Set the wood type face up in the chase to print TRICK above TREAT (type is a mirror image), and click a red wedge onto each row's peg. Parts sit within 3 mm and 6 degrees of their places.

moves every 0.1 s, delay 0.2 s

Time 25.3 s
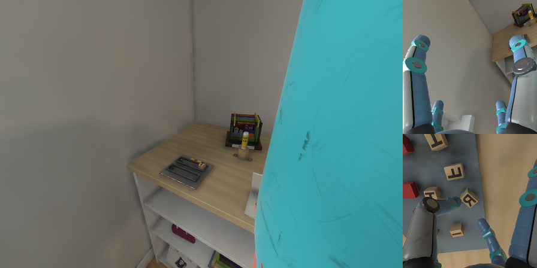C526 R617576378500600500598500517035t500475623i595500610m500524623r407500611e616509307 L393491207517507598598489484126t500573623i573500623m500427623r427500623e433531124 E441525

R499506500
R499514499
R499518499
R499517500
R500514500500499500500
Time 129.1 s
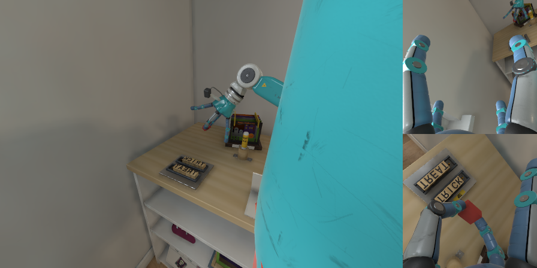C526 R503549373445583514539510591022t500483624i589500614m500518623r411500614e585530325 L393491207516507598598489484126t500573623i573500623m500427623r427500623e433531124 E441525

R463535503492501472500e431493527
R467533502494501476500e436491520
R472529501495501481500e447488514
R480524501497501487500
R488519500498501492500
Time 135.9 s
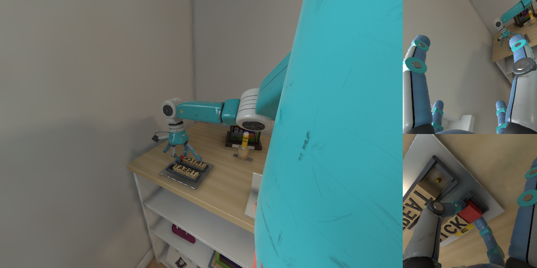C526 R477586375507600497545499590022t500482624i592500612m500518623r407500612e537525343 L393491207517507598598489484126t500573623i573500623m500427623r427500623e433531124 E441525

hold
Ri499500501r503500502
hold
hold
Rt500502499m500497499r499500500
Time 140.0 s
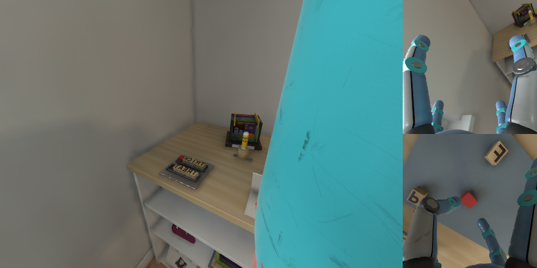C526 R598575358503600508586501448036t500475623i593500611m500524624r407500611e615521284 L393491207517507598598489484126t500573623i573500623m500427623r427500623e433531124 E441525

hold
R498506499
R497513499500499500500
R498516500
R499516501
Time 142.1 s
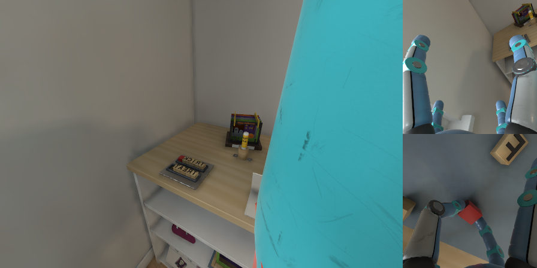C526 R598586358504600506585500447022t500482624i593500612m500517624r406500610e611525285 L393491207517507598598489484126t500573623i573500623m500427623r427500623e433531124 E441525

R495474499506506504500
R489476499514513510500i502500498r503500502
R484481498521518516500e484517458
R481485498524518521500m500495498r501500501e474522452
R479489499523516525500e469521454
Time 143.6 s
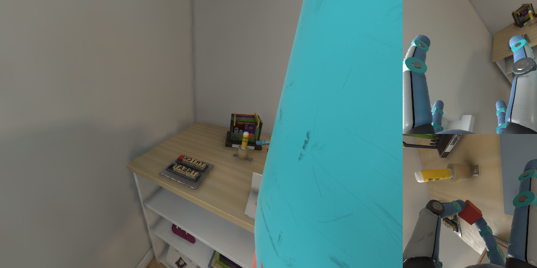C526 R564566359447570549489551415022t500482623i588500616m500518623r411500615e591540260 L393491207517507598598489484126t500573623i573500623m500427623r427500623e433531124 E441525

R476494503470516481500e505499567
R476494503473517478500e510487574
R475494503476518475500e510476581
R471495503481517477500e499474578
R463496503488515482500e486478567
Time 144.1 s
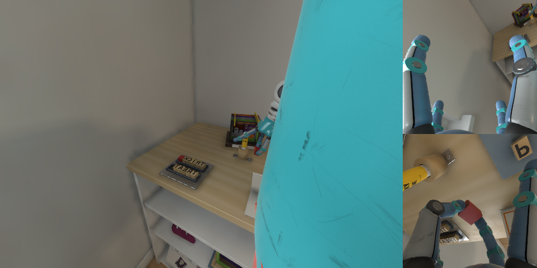C526 R550565359483598512470506405022t500482623i588500616m500518623r412500615e595540292 L393491207516507598598489484126t500573623i573500623m500427623r427500623e433531124 E441525

R455497502494510489500e478482555
R449498502498505496500e476483546
R446499502e473483542
R446500503e469483539
R446502503e465483536
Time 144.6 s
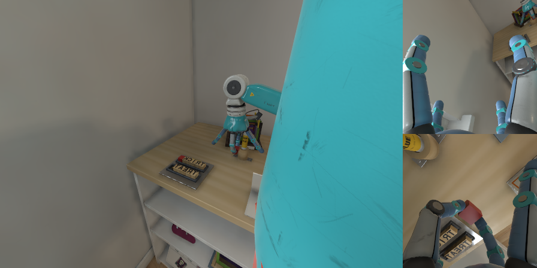C526 R528564360507600497454501411022t500482623i588500616m500518623r412500615e587528326 L393491207516507598598489484126t500573623i573500623m500427623r427500623e433531124 E441525

R446503502e461483532
R446505502e458485528
R447508502501501501500e455488523
R448510502e452498513
R449511502
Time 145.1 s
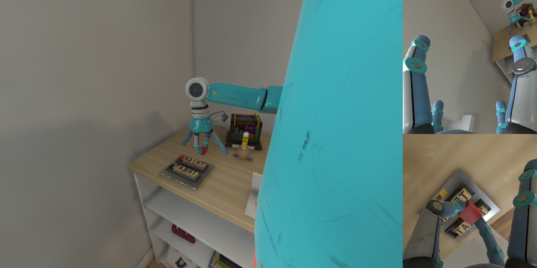C526 R498567361507600496454500411022t500482623i588500616m500518623r412500615e567519345 L393491207516507598598489484126t500573623i573500623m500427623r427500623e433531124 E441525

R453511501
R460511501
R471512501
R483513500
R492510500
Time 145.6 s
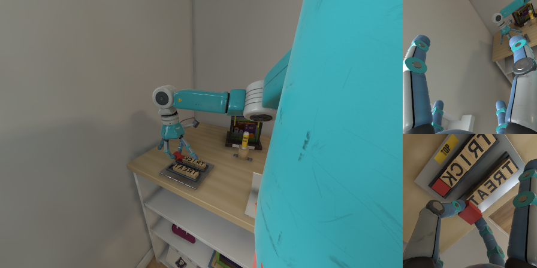C526 R473574361507600497453500412022t500482623i588500616m500518623r412500615e542520347 L393491207516507598598489484126t500573623i573500623m500427623r427500623e433531124 E441525

R497504500
hold
hold
R501499499
R501501499
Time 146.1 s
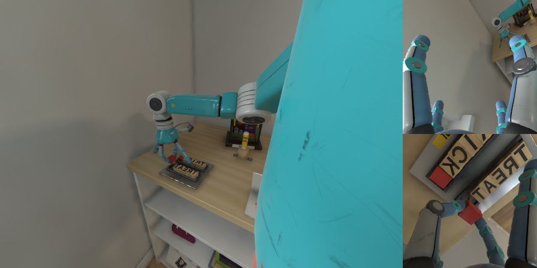C526 R470578361506600497453500412022t500482623i588500616m500518623r412500615e536521346 L393491207517507598598489484126t500573623i573500623m500427623r427500623e433531124 E441525

R502505500499499501500
R502509500498499501500
R501510499
R501510499
R501508499
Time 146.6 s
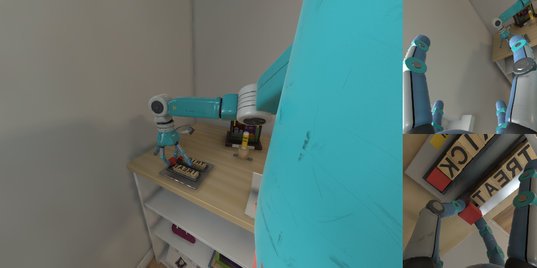C526 R470581361506600495454498411022t500482623i588500616m500518623r412500615e537522345 L393491207517507598598489484126t500573623i573500623m500427623r427500623e433531124 E441525

R501507500
R500506500
R501504500
hold
hold
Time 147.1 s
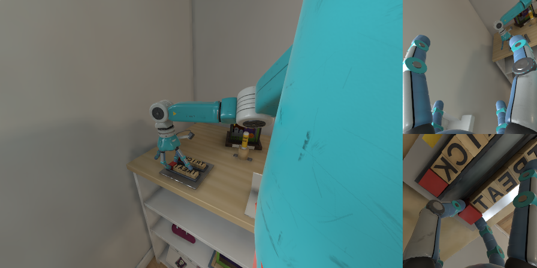C526 R470585361506600495454498411022t500482623i588500616m500518623r412500615e536523344 L393491207517507598598489484126t500573623i573500623m500427623r427500623e433531124 E441525

R500499499
hold
Rt500502499i502500499m500498499r498500499
Rt500501500i501500500m500500501r499500500
Rt500498500m500502500
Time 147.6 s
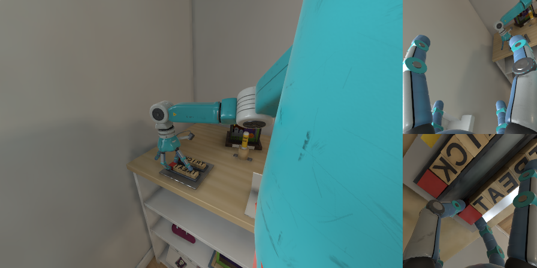C526 R470586361506600495454498411022t500482623i588500616m500518623r412500615e536524344 L393491207517507598598489484126t500573623i573500623m500427623r427500623e433531124 E441525

Rt500497500m500503500
Rt500496500m500504500
Rt500496500m500505500
Rt500498500i505500496m500503500r495500496
Ri504500497r493500494
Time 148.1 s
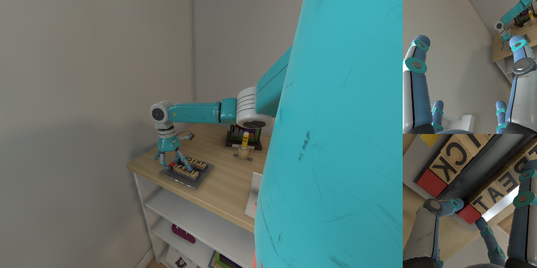C526 R470586361505600495454498411029t500478623i587500616m500521624r413500616e536524344 L393491207517507598598489484126t500573623i573500623m500427623r427500623e433531124 E441525

hold
Ri503500497r494500495
Ri503500497
Ri504500497r495500496
R500494500r495500495
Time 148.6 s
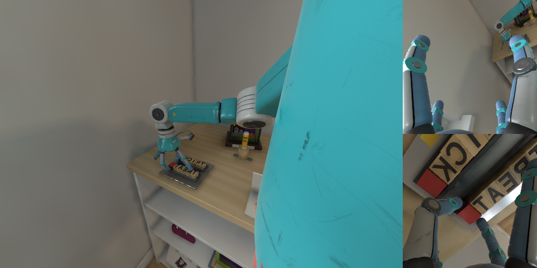C526 R470586361505600495454498411033t500477623i589500614m500523624r409500613e536524344 L393491207517507598598489484126t500573623i573500623m500427623r427500623e433531124 E441525

R499488499r497500497
R497486495i503500497r497500497
R495491490i503500497
R495497488i503500497
R495501490
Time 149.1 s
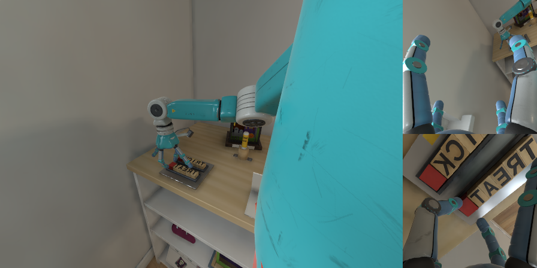C526 R469582360505600495454498411033t500477623i592500612m500523624r407500611e536523344 L393491207517507598598489484126t500573623i573500623m500427623r427500623e433531124 E441525

R497503493i503500497
R499505497
R501507499
R501509499m500500499
R501510498
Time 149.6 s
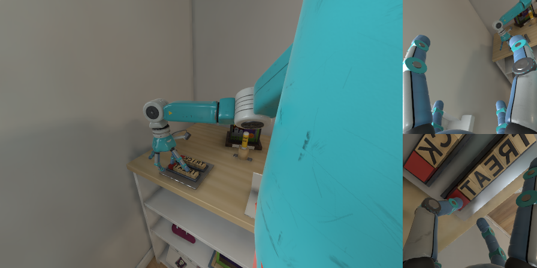C526 R467583356505600496454499411032t500478623i591500613m500523624r406500611e534524343 L393491207517507598598489484126t500573623i573500623m500427623r427500623e433531124 E441525

R501509498t500498501
R501505498498499500500
R501497498t500497502
R502493502
R505492508
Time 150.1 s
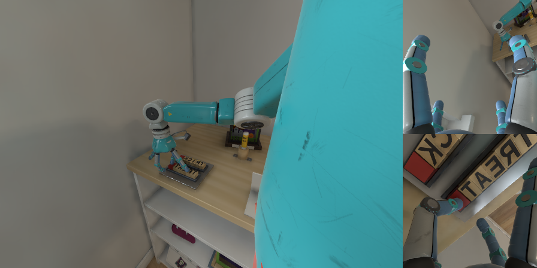C525 R467583356506600496454499411032t500477622i591500613m500523623r406500611e534524343 L393491207517507598598489484126t500573623i573500623m500427623r427500623e433531124 E441525

R507496511t500501500
R507502511
R505506508
R503507504
R501507501
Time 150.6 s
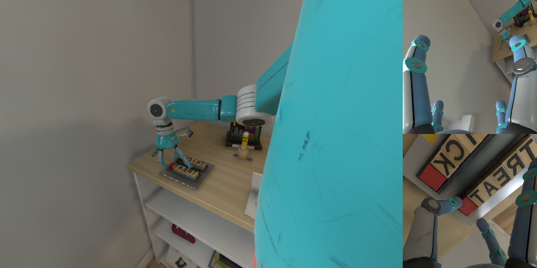C526 R469583361506600495454498411033t500476624i591500613m500523623r406500611e536522345 L393491207517507598598489484126t500573623i573500623m500427623r427500623e433531124 E441525

R501505500
hold
R500500499
R500499499
hold
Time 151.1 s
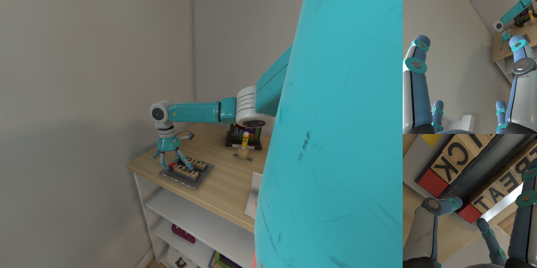C526 R470586361506600495454498411033t500477624i591500613m500523623r406500611e536523344 L393491207517507598598489484126t500573623i573500623m500427623r427500623e433531124 E441525

hold
Rt500506499i505500496m500496500r498500498
hold
Rt500506500m500496500
Rt500499500m500495500
Rt500499500r497500497
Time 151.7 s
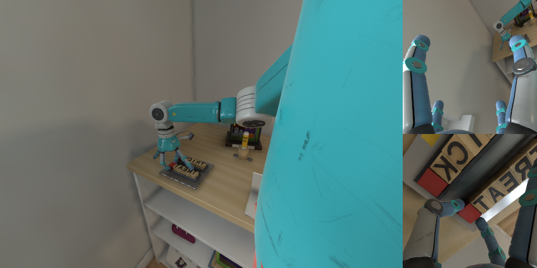C526 R470586361506600495454498411026t500481623i595500610m500520623r407500611e536523344 L393491207517507598598489484126t500573623i573500623m500427623r427500623e433531124 E441525

Rm500495500
Rt500502499m500499499
Rt500504498i499500501m500496498r498500498
Ri498500502r499500499
R501497500t500504499i497500503r500500499
Rr500500499
R501496500i498500502r499500499
R500496500r498500499
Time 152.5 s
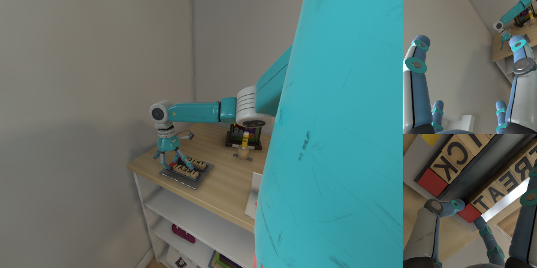C526 R470585361506600495454498411022t500481623i594500611m500517623r409500613e536523344 L393491207517507598598489484126t500573623i573500623m500427623r427500623e433531124 E441525

hold
hold
hold
R501498499t500501499m500498499
Rt500501500m500499500r501500501
R501499500t500499500m500502500
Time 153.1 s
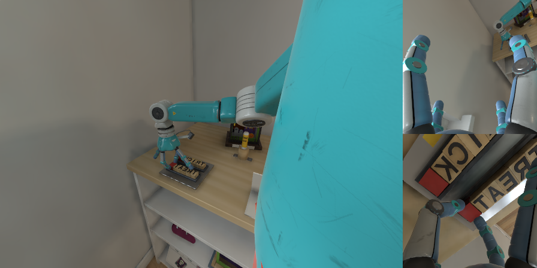C526 R470585361506600495454498411023t500481623i592500612m500517623r408500613e536523344 L393491207517507598598489484126t500573623i573500623m500427623r427500623e433531124 E441525

R501497500t500497500m500503500
R501486500500499501500t500496500m500504500
R501475500500497503500t500492500i501500499m500508500r499500499e509496504
R503471499501489512500t500485500i503500498m500516500r497500497e526496504
R506473498503480521500t500479500i503500497m500522500r496500497e543496504
R510473498505475526500t500482500i504500497m500520500r497500497e554495502
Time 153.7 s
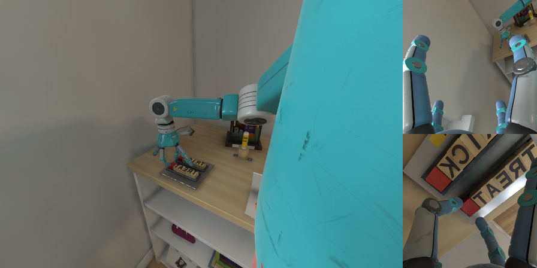C526 R470580361503600495456497410032t500476623i592500612m500522623r409500613e538522345 L393491207517507598598489484126t500573623i573500623m500427623r427500623e433531124 E441525

R512473497507473527500e557494498
R513473496511473527500r497500497e557492493
R514474496514474527500i501500499e557492488
R515475496515476527500e554493483
R515476496516479526500m500501500
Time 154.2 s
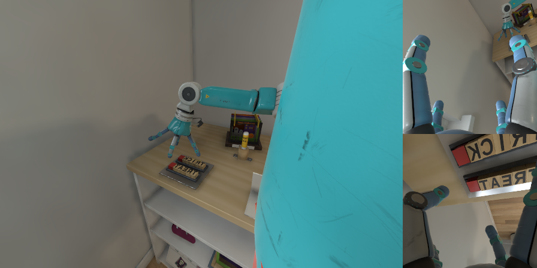C526 R474565360460592498501499400077t500454624i596500609m500545623r410500614e565519345 L393491207517507598598489484126t500573623i573500623m500427623r427500623e433531124 E441525

R513478496517482523500
R511483496516485519500
R509487498513490515500
R507490499509493511500
R504494499505496506500
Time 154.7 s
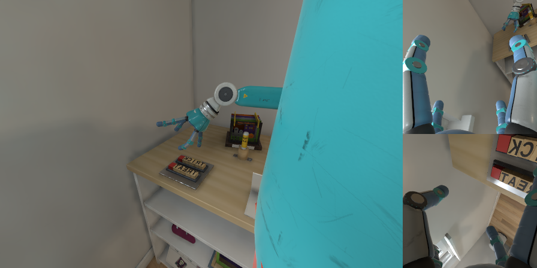C526 R480553358425566500530535411078t500454624i596500609m500546623r410500613e589515336 L393491207517507598598489484126t500573623i573500623m500427623r427500623e433531124 E441525

hold
hold
hold
hold
hold
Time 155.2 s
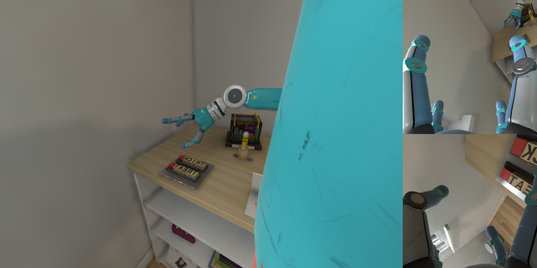C526 R482550358418557501531545416078t500454624i596500608m500546623r410500613e593515333 L393491207517507598598489484126t500573623i573500623m500427623r427500623e433531124 E441525

hold
hold
hold
hold
hold
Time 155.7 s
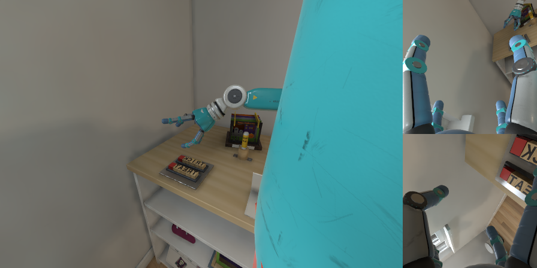C526 R482550358418558501531545416078t500454624i596500608m500546623r410500613e593515333 L393491207517507598598489484126t500573623i573500623m500427623r427500623e433531124 E441525

hold
hold
hold
hold
hold
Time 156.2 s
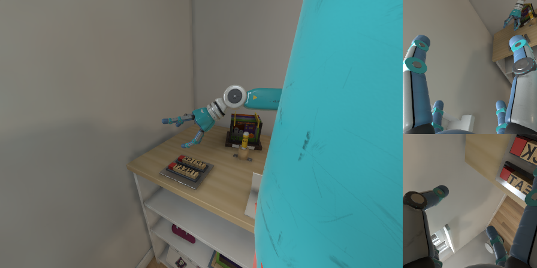C526 R482550358418558501531545416078t500454624i596500608m500546623r410500613e593515333 L393491207517507598598489484126t500573623i573500623m500427623r427500623e433531124 E441525

done
